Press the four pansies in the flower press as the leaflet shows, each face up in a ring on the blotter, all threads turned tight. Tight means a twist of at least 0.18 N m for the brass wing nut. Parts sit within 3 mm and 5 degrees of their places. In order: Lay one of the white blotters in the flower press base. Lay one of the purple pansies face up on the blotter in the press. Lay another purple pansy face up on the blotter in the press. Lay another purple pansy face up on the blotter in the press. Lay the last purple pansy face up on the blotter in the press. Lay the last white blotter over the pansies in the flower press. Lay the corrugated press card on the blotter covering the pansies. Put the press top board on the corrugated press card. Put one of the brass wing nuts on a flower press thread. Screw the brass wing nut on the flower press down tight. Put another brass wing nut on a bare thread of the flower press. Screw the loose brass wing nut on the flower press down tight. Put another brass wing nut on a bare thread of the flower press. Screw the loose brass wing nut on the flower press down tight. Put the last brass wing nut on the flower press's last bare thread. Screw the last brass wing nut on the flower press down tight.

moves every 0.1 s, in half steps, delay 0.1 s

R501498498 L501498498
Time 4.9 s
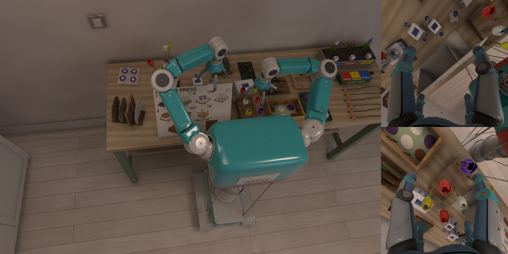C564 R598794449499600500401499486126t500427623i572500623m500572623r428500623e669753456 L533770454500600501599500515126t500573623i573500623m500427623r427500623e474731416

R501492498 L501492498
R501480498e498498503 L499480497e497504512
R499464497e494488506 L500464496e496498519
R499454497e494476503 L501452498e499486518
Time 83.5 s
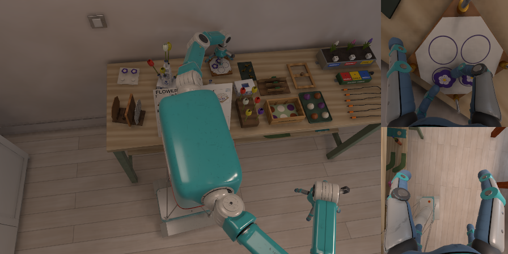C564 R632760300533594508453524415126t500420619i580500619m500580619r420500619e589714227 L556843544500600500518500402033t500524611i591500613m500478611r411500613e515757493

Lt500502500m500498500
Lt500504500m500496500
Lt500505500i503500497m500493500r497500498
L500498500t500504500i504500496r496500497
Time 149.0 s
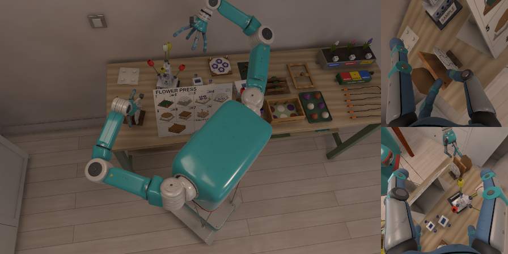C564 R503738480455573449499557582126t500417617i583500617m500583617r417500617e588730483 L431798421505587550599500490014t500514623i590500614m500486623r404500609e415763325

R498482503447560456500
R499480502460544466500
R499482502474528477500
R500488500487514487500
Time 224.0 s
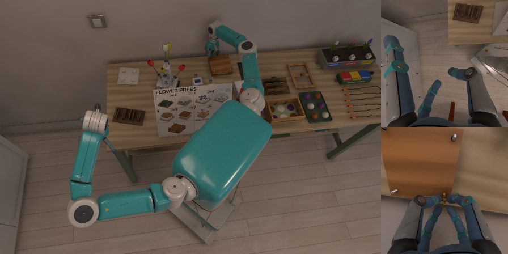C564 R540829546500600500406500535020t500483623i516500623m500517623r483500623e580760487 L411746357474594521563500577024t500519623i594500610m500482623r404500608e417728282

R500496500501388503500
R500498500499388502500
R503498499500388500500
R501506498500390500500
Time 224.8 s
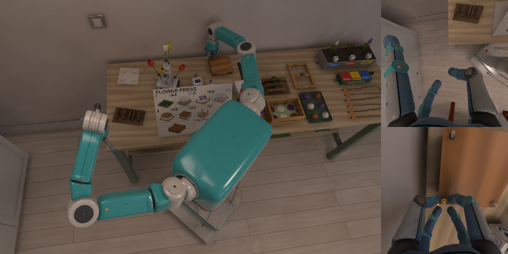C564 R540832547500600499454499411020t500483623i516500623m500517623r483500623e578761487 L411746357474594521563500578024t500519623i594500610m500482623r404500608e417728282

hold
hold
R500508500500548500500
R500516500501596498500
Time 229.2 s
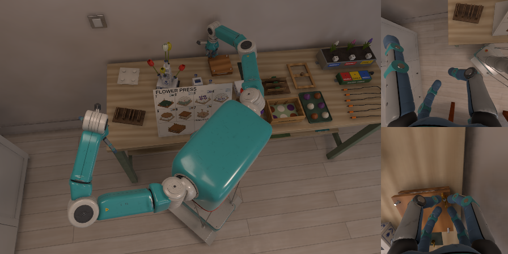C564 R540828546500600500553500585022t500483623i517500623m500518623r482500623e579757487 L411746357474594521563500578024t500519623i594500610m500482623r404500608e417728282

R501480498499390502500
R501494498499388502500t500499500
R503498499500386500500
R500498500500386500500
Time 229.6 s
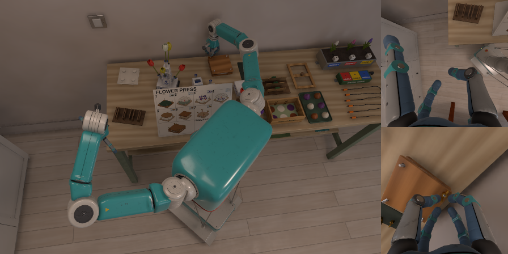C564 R540826546500600500473500596024t500481623i518500624m500518623r482500623e580757487 L411746357474594521563500577024t500519623i594500610m500482623r404500608e417728282

R500498500499386502500e496498500
R501498498499386502500
R503496499499386502500
R503496499499388502500
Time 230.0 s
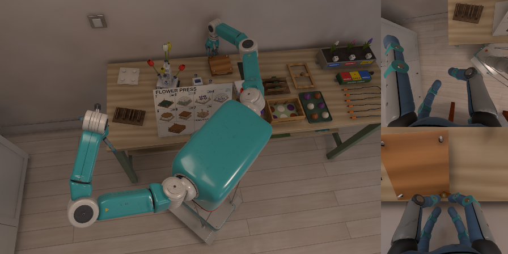C564 R540826546500600500414500552024t500481623i518500624m500518623r482500623e580757487 L411746357474594521563500577024t500519623i594500610m500482623r404500608e417728281

R501496498500388500500
R501498498500386500500
R501498498499386502500e496502502
R502496501499386502500
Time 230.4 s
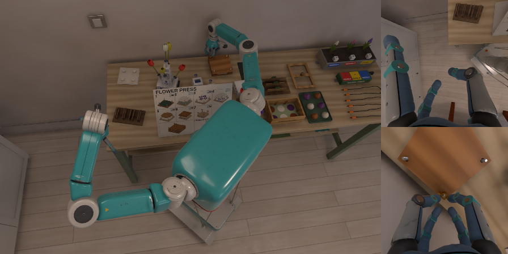C564 R540826546500600499409500459024t500481623i518500624m500518623r482500623e580758487 L411746357474594521563500577024t500519623i594500610m500482623r404500608e417728281

R502496501499386502500
R501498498499394502500
R501498498500434500500
R501498498500476500500
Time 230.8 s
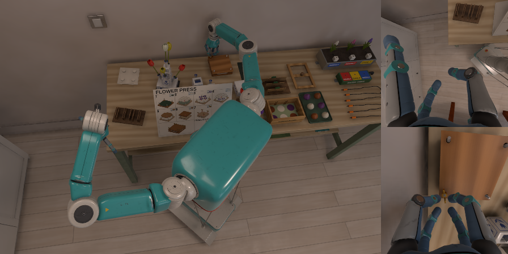C564 R540826546500600499455499411024t500481623i518500624m500518623r482500623e580759487 L411746357474594521563500578024t500519623i594500610m500482623r404500608e417728281

hold
hold
hold
R500516500502498501500t500501500i497500499m500498499r502500499
R500532500t500504498i492500496m500493497r507500497
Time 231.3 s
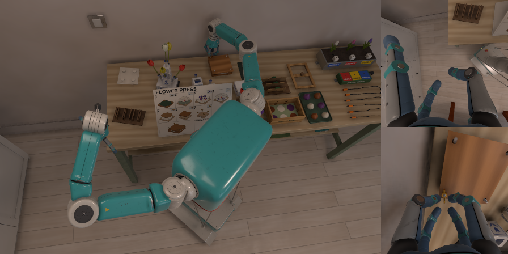C564 R540826547500600499459500409024t500481623i518500623m500518623r482500623e580759487 L411746357474594521563500577024t500519623i594500610m500482623r404500608e417728281

R501536498500498500500t500501500i498500499m500499500r501500500
R501530498t500503499i494500498m500495498r505500498e487512502
R501518498t500500502i500500502m500500502r500500502
Rt500503501i498500501m500498501r502500501
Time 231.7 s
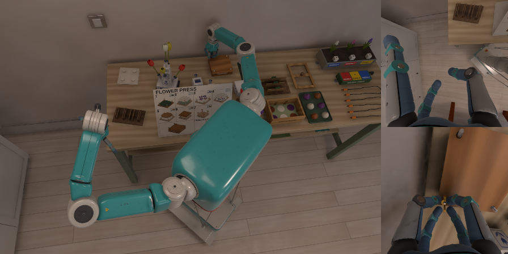C564 R540834546500600500460500408016t500484622i513500621m500514621r486500621e578762487 L411746357474594521563500578024t500519623i594500610m500482623r404500608e417728282

Rt500503501i498500502m500498502r502500502
R503496499t500505500i496500501m500496501r504500501
Rt500505500i501500500m500495500r505500500
Rt500505500m500494500r506500500
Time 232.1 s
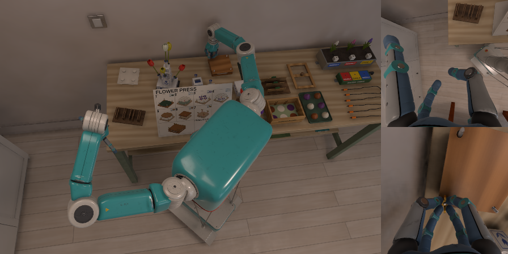C564 R540834546500600500460500408009t500489623i512500624m500511624r489500624e578762487 L411746357474594521563500577024t500519623i594500610m500482623r404500608e417728282

Rt500505500m500498499r506500499
Rt500503498i493500498m500494497r506500497
Rt500506495i486500494m500488492r511500492
Rt500510493i481500490m500482489r517500489
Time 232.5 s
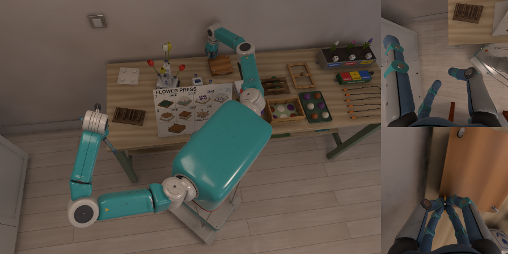C564 R540834546500600500460500408004t500492622i510500623m500510623r491500623e578762487 L411746357474594521563500577024t500519623i594500610m500482623r404500608e417728282

hold
R500500500t500506497i487500493m500487493r513500493
R500510500t500505497i489500494m500489494r511500493
R500520500500508500500t500506497i487500493m500488493r513500493
R500522500500546500500t500507496i486500492m500486492r514500491
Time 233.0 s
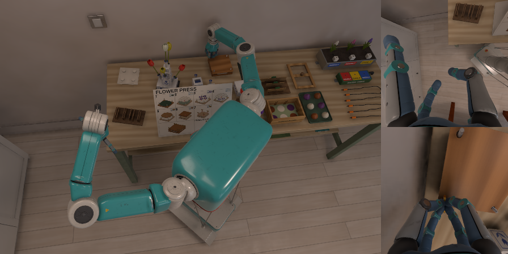C564 R540834546500600500459500409001t500493621i509500622m500508622r492500623e578763487 L412746356474594521563500577024t500519623i594500610m500482623r404500608e417728282

R500522500498588499500t500508495i485500491m500485491r515500490
R500522500498608499500
R501522498499612497500r515500491
R501522498499612497500e496504500
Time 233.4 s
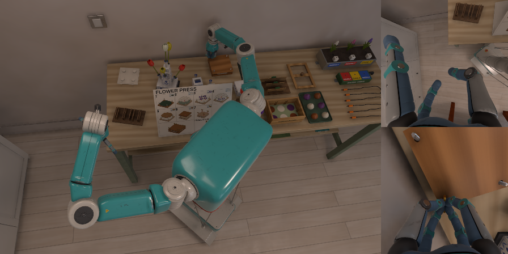C564 R540834546499600500413499451001t500493621i509500622m500508622r492500622e577763487 L412746356474594521563500577024t500519623i594500610m500482623r404500608e417728282

R501520498499612497500e497502498
R501520498499612497500e497506498
R501520498498612499500e497508498
R501520498498612499500e497510498
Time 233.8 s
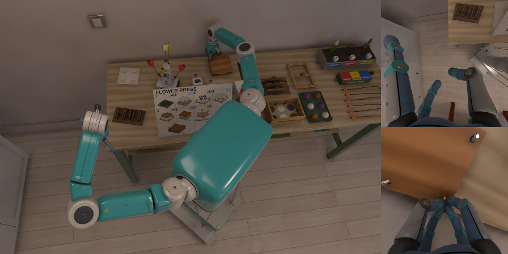C564 R540834547499600500405499532001t500493621i509500622m500508622r492500622e577762487 L412746356474594521563500577024t500519623i594500610m500482623r404500608e417728282

R499520497499604497500e497508498
R499520497499566497500e497506498
R499520497498524499500
hold
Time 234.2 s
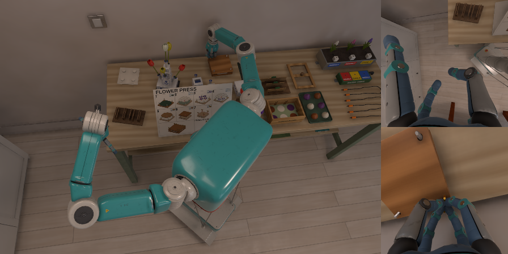C564 R540834547499600501441499580001t500493621i509500622m500508622r492500622e577762487 L412746356474594521563500578024t500519623i594500610m500482623r404500608e417728282

hold
hold
R499520497498532499500
R499520497498562499500
R499520497499572497500
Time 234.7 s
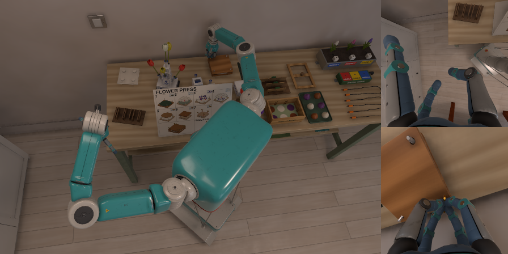C564 R540834547499600501460499592001t500493621i509500622m500508622r492500622e578762487 L412746356474594521563500577024t500519623i594500610m500482623r404500608e417728282

R499520497499572497500
R498520499498574499500
R498520499498574499500
R499520497498574499500e493504500
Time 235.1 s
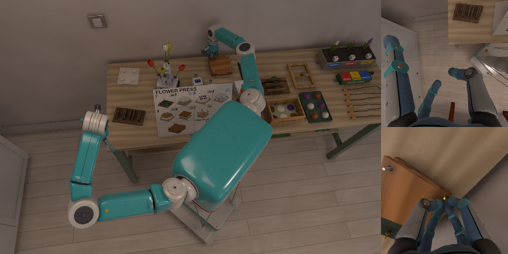C564 R540834547500600501514499599001t500493621i508500622m500508622r492500622e577762487 L412746356474594521563500577024t500519623i594500610m500482623r404500608e417728282

R499520497498568499500
R498520499499544497500
hold
hold
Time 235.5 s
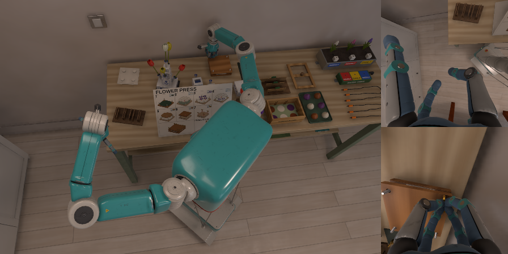C564 R540834547500600501545499590001t500493621i508500622m500508622r492500622e577761487 L412746356474594521563500577024t500519623i594500610m500482623r404500608e417728282

hold
hold
R499520497498522499500
R499520497498540499500
R499520497498530499500
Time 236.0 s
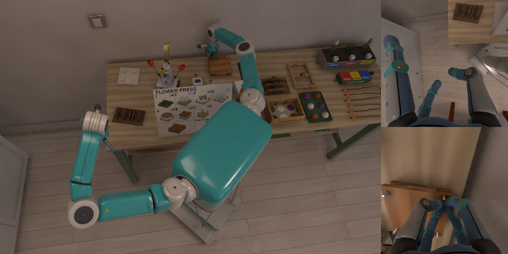C564 R540834547500600501553499584001t500493621i508500622m500508622r492500622e577761487 L412746356474594521563500577024t500519623i594500610m500482623r404500608e417728282

R499520497498512499500
hold
hold
hold
R499520497498496499500
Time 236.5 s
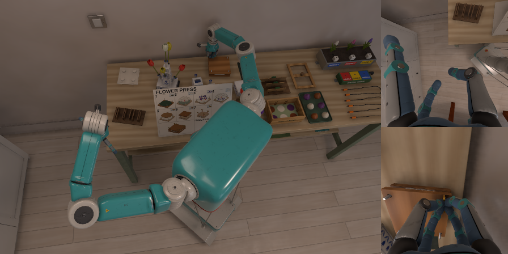C564 R540834547500600501560499580001t500493621i508500622m500508622r492500622e577761487 L412746356474594521563500577024t500519623i594500610m500482623r404500608e417728282

R499518497498490499500t500507496
R499510497t500503497i491500494m500491494r509500494
R499496497498498499500t500498500i499500498m500499498r501500498
R501472498500498500500t500487502i511500501m500512501r488500501
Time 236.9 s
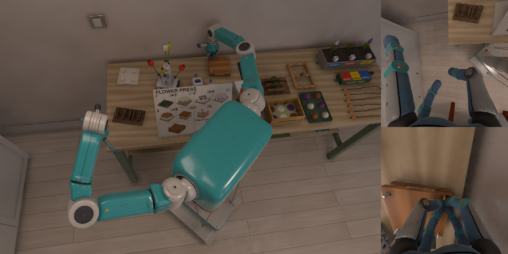C564 R540834547500600501557499582001t500493621i509500622m500508622r492500622e577761487 L412746357474594521563500577024t500519623i594500610m500482623r404500608e417728282

R507446497500494500500t500485502i513500501m500513501r486500501
R531448491500474500500t500487502i512500502m500513502
R556470485499452502500t500496501i506500501m500506501r494500501
R573494483499428502500e571474491 Le500500500
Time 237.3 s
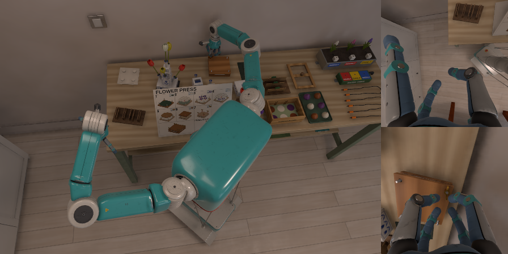C564 R546825545500600501539499592029t500478623i521500623m500521623r479500623e587754487 L411746357474594521563500578024t500519623i594500610m500482623r404500608e417728282

R576506483499410502500t500501500e566478488
R575510480499404502500
R578512479499404502500
R580512480499402502500r501500500
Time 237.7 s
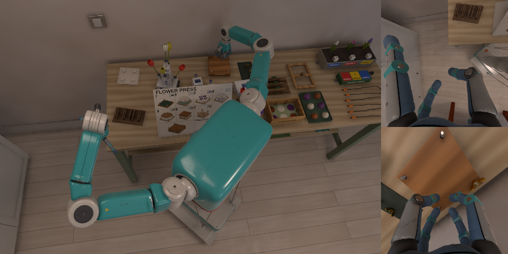C564 R561827541500600501480499598028t500479623i521500623m500521623r479500623e598751485 L411746357474594521563500577024t500519623i594500610m500482623r404500608e417728282

R577510481499402502500
R575510480500402500500
R575512480500402500500
R577512481500402500500
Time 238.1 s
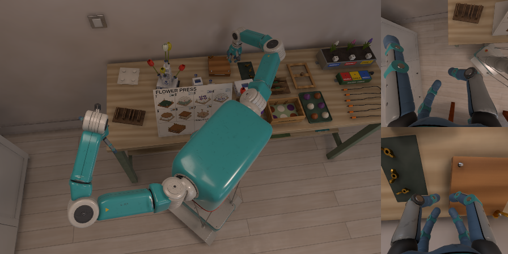C564 R580831537500600500414500551028t500479623i521500623m500521623r480500623e612747479 L411746357474594521563500577024t500519623i594500610m500482623r404500608e417728282

R577512481499402502500
R575510480497404501500
R574510482499408502500
R569510483500428500500
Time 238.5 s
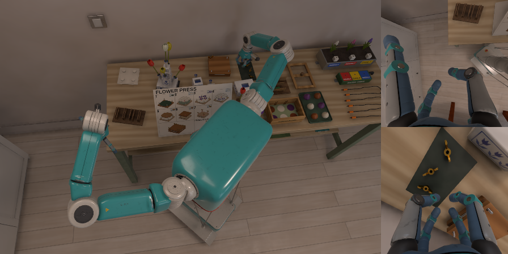C564 R596834533499600500402499482028t500479623i521500623m500521623r480500623e619743475 L411746357474594521563500577024t500519623i594500610m500482623r404500608e417728282

R558508486500452500500
R533504492500476500500
R511500497500492500500
hold
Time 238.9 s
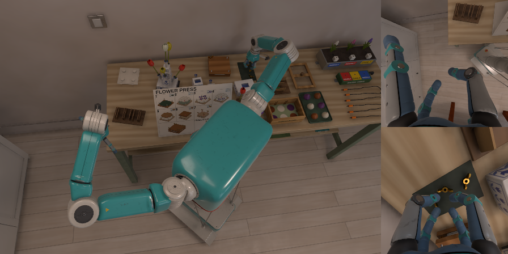C564 R604835531500600500408500461028t500479623i521500623m500521623r480500623e621741473 L412746357474594521563500577024t500519623i594500610m500482623r404500608e417728282

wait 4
R500498500
hold
R500498500
hold
hold
R513520494500498500500t500502499i498500499m500497499r503500499
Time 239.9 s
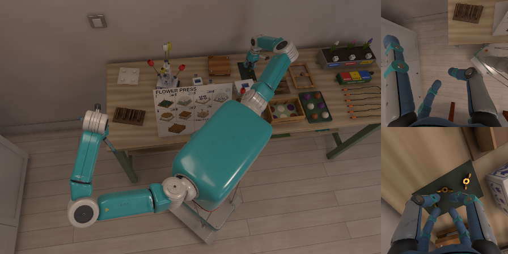C564 R604836531500600500408500461028t500479623i521500623m500521623r480500623e621742473 L412746357474594521563500577024t500519623i594500610m500482623r404500608e417728281

R525540489t500506498i492500497m500492497r508500497
R521544492500498500500t500501499i498500499m500498499r502500499
R507534497t500503499i495500498m500495498r505500498
R501518498t500502502i499500502m500499502r502500502e491508507
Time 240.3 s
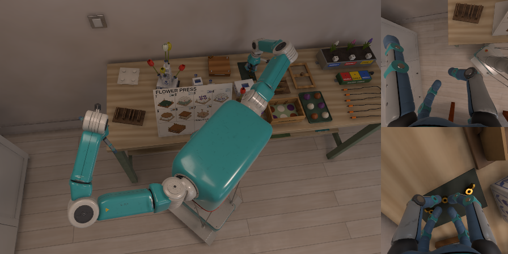C564 R607843530500600500409500460020t500483622i517500621m500516621r484500622e621745474 L412746357474594521563500577024t500519623i594500610m500482623r404500608e417728281

Rt500502502
R500498500t500503501i499500502m500498502r502500502
Rt500505500i496500500m500496500r505500500
Rt500506500i495500500m500495500r506500500
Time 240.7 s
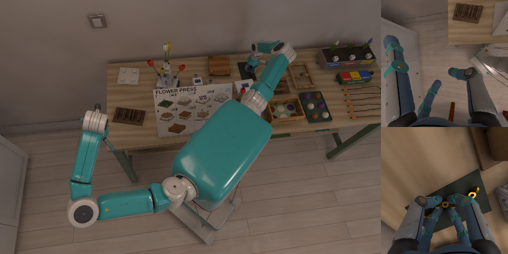C564 R607845530500600500409500459017t500485624i516500623m500515623r486500624e620746474 L411746357474594521563500577024t500519623i594500610m500482623r404500608e417728281

Rt500506500i494500500m500494500r506500500
Rt500501499i499500499m500499499r507500499
Rt500503498i497500498m500497498r504500498
Rt500507497i492500496m500491496r509500495
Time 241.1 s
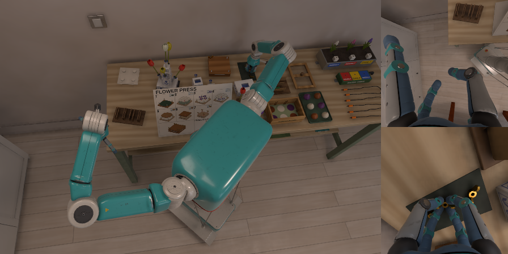C564 R607845530500600501409500459011t500489624i513500624m500513624r488500625e620746474 L411746357474594521563500577024t500519623i594500610m500482623r404500608e417728281

Rt500510496i487500494m500487494r512500493
Rt500509496
hold
hold
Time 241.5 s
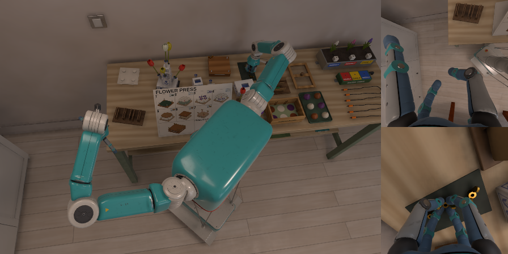C564 R607845530500600500409500459008t500490624i513500624m500512624r490500623e620746474 L411746357474594521563500578024t500519623i594500610m500482623r404500608e417728281

Rt500506497i491500496m500491496r508500496
Rt500502499i497500499m500497499r503500499
Rt500499500i501500500m500501500r499500500
Rt500498500i502500500m500502500r498500500
Rt500497500i503500500m500503500r497500500
Rt500496500i504500500m500505500r495500500
Rt500491500i508500500m500508500r491500500
Rt500490500i508500500m500508500r490500500
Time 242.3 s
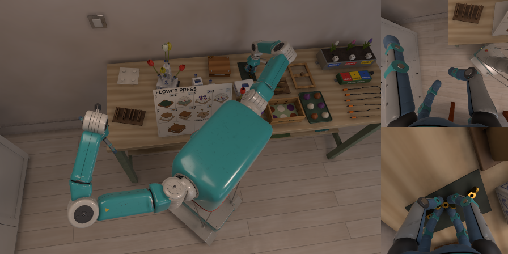C564 R607845530500600500409500459015t500487623i516500623m500515623r487500623e620746474 L411746357474594521563500577024t500519623i594500610m500482623r404500608e417728281

Rt500491500i507500500m500507500r491500500
Ri505500500m500505500
R500494500t500495500i505500499m500506500r494500500
R500470500t500497500i502500499m500503500r496500500
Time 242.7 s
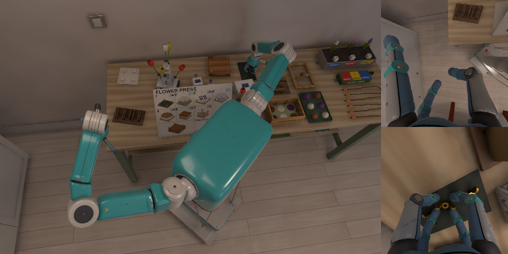C564 R607845529500600500409500459033t500477623i524500623m500523623r478500623e620746474 L412746357474594521563500577024t500519623i594500610m500482623r404500608e417728281

R499446502t500504498i494500498m500494498r505500498
R488448504t500510497i487500496m500487496r512500496
R477466507t500503501i497500501m500497501r502500501
R483484506t500499501i501500501m500500501r500500501
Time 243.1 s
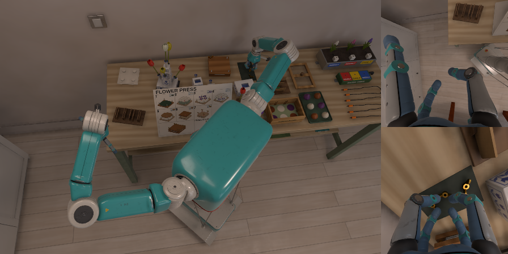C564 R605836530500600500409500459021t500482621i517500621m500517621r483500621e621741473 L412746357474594521563500578024t500519623i594500610m500482623r404500608e417728281

Rt500502499i496500499m500496498r504500499
Rt500498501i502500501m500502501r498500501
Rt500498501
hold
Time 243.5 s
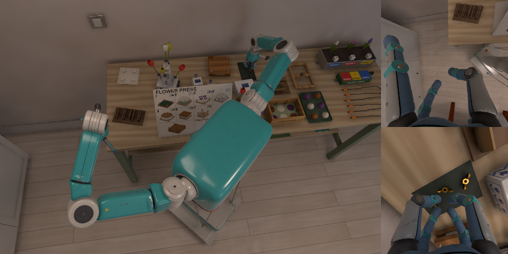C564 R604835531500600500409500459025t500480623i519500622m500518622r482500622e621741473 L412746357474594521563500577024t500519623i594500610m500482623r404500608e417728281

hold
R510512495501498498500t500501499i498500499m500498499r502500499
R518528490501496498500t500505498i493500497m500492497r507500497
R517532491500496500500t500501500i499500500m500498500r501500500
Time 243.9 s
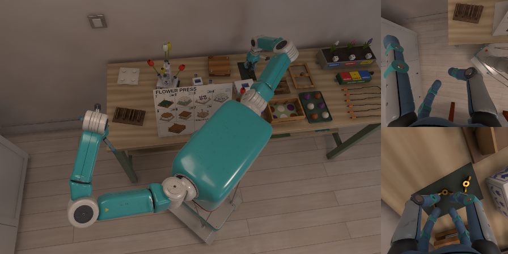C564 R606838530501600500409501458023t500481622i518500622m500517622r482500622e621742473 L411746357474594521563500577024t500519623i594500610m500482623r404500608e417728281

R512530496500496500500t500503499i496500499m500495498r504500499
R504526498t500504499i494500498m500493497r507500498
R501522498t500503501i498500501m500498501r502500501
R503512499r501500502
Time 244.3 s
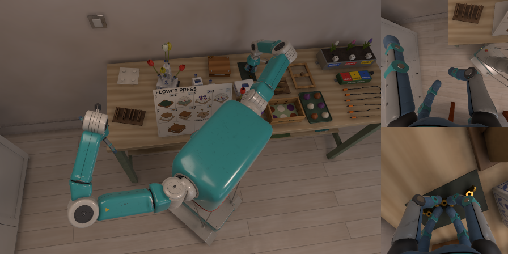C564 R607844529501600500410501456014t500485621i514500621m500512620r487500621e621745474 L411746357474594521563500577024t500519623i594500610m500482623r404500608e417728281

Rt500502501i500500502m500500502r500500502
Rt500503501i497500501m500497501r503500501
Rt500504501m500496501r504500501
Rt500505500i496500500m500495500r505500500
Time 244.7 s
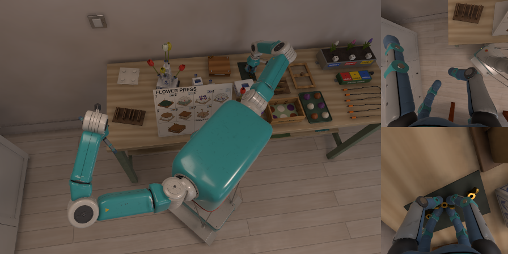C564 R607845529501600500410501457011t500487624i513500623m500512624r488500624e620746474 L411746357474594521563500577024t500519623i594500610m500482623r404500608e417728281

Rt500502499i499500499m500498499r502500499
Rt500505497i493500497m500493496r507500496
Rt500508495i489500494m500488493r511500493
Rm500489494r510500495
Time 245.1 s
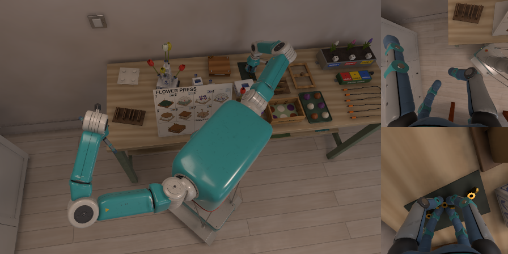C564 R607845529501600500410501456010t500488623i512500623m500511623r489500623e620746474 L411746357474594521563500577024t500519623i594500610m500482623r404500608e417728281

Rt500507496
hold
Ri491500495
hold
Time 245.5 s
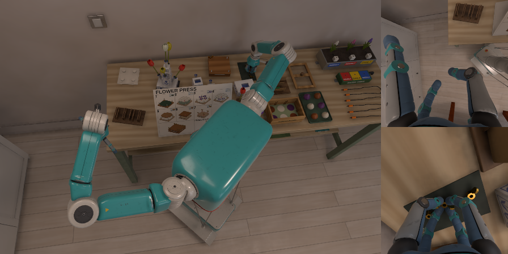C564 R607845529501600500410501456009t500488623i512500623m500511623r489500623e620746474 L411746357474594521563500577024t500519623i594500610m500482623r404500608e417728281

hold
R500472500
R497446498500496500500
R478434494500480500500
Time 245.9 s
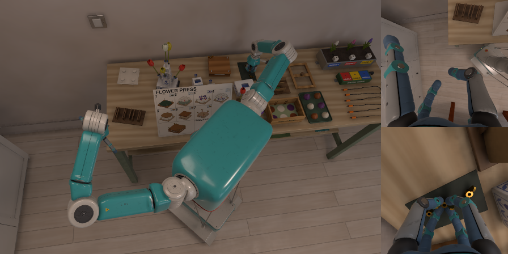C564 R607840529501600500410501456009t500488623i512500622m500511623r489500623e621742473 L412746357474594521563500577024t500519623i594500610m500482623r404500608e417728281

R456440488500462500500
R439452485499440502500
R430464481499420502500
R426468479499412502500
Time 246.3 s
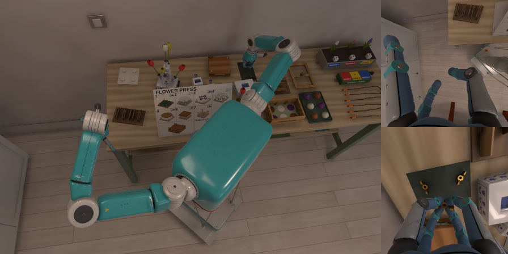C564 R596830526500600500431500427009t500488623i512500622m500511623r489500623e622737471 L412746357474594521563500578024t500519623i594500610m500482623r404500608e417728281

R427470477499410502500
R426470479499410502500
R426472479499412502500
R428480480499426502500
